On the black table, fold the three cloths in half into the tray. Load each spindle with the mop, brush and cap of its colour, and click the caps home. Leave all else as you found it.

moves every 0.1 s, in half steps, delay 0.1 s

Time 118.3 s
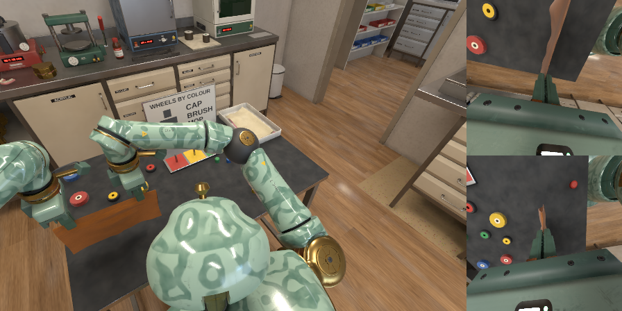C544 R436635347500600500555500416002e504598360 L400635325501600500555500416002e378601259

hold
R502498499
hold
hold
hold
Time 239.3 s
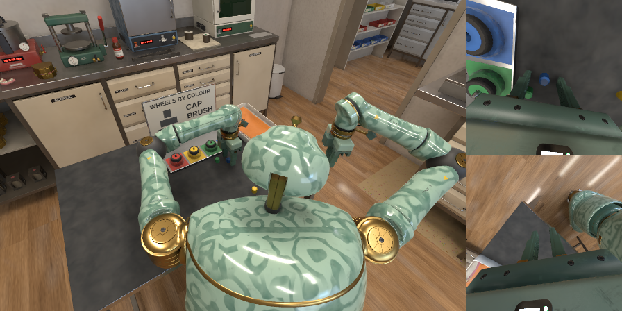C544 R583644393500600500501500400022e644610359 L497673423500600500555500416052e434629388

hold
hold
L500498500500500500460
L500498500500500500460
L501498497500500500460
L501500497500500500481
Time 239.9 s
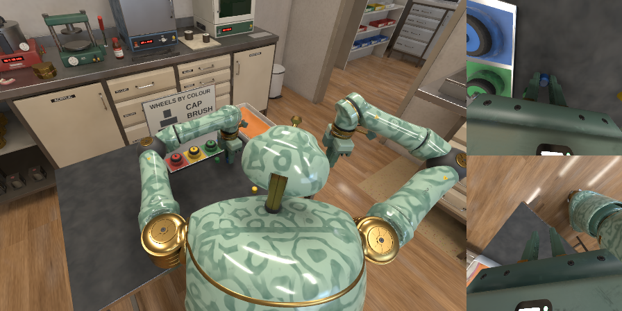C544 R583644393500600500501500400022e644610359 L497672423500600500555500416018e434629388

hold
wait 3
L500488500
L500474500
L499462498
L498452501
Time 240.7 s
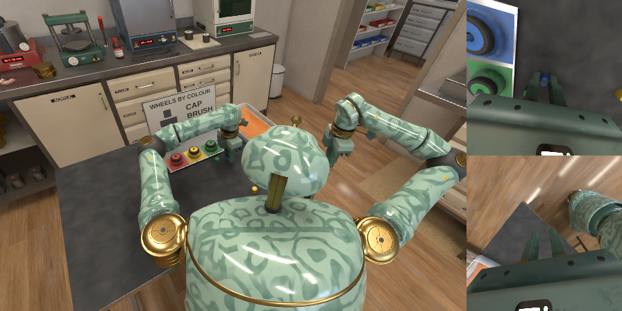C544 R583644393500600500501500400022e644610359 L497669423500600500555500416018e434625388

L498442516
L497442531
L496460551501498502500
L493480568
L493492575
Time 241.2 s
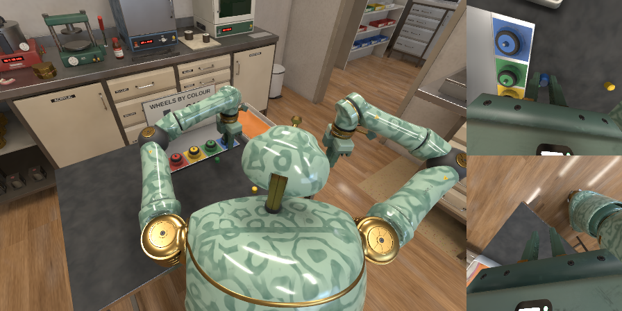C544 R583644393500600500501500400022e644610359 L496656432500600499555500417019e442618389

L491496573
L492498563
L494500552
L496504534
L498510518
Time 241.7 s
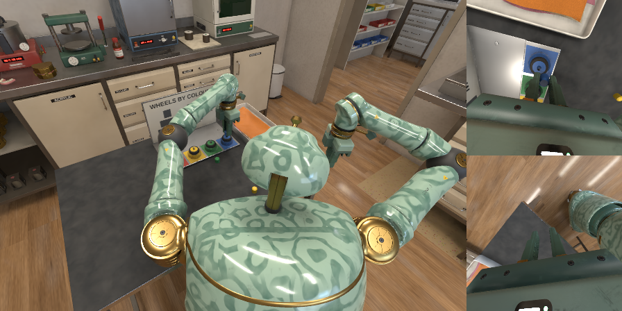C544 R583644393500600500501500400022e644610359 L494656449500600499555500417018e455619392

L499510510
L499506503
hold
L499500498
hold
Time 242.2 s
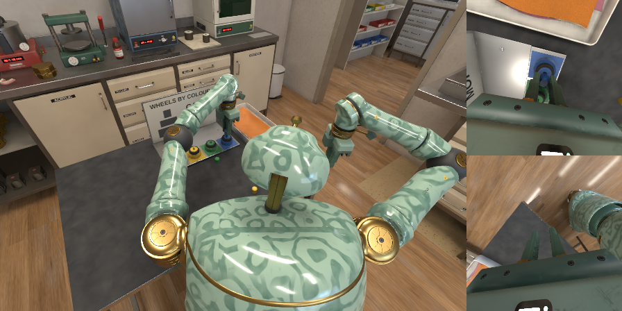C544 R583644393500600500501500400022e644610359 L494658451500600500555500417018e456620392

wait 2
L501500497
L502502499
L502502499
L502504499
L501504497
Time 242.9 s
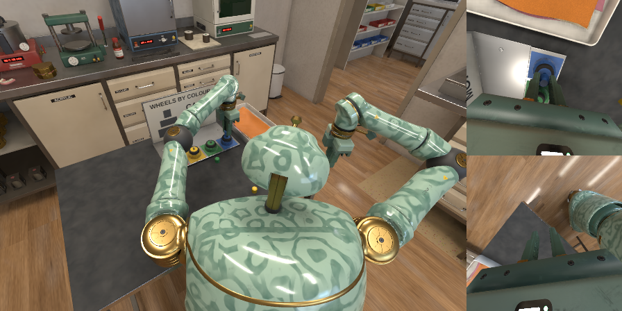C544 R583644393500600500501500400022e644610359 L494659451500600500556500417018e456621392

L499504498
L500504500
L500504500
L499504498
L499506498
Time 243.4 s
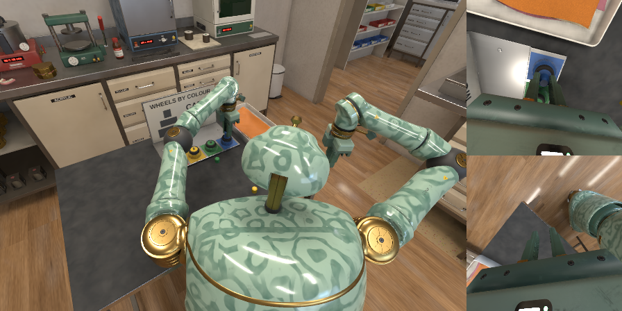C544 R583644393500600500501500400022e644610359 L494660451500600500555500417018e455622392

L499506498
L501504497
L501504497
L500506500
L500508500
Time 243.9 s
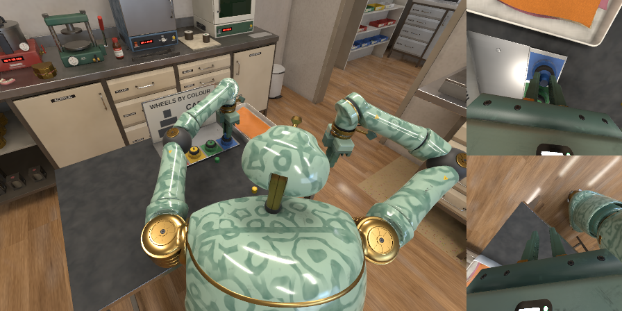C544 R583644393500600500501500400022e644610359 L494661451500600500556500417018e455623392

L500510500
L500512500
L500514500
L500518500
L500520500
hold
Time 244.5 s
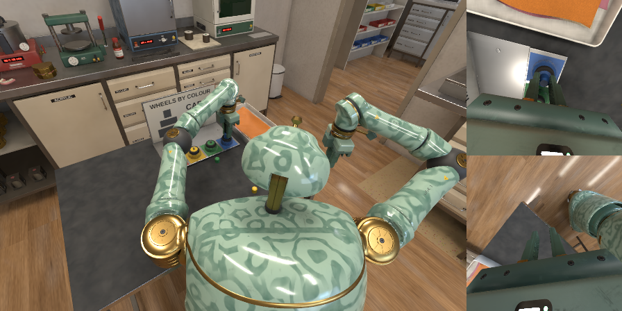C544 R583644393500600500501500400022e644610359 L494662451500600501555501417019e455623392

hold
hold
L500512500
L500508500
L500506500
L500504500
hold
hold
L500502500
hold
hold
L500500500
L500498500
hold
L500496500
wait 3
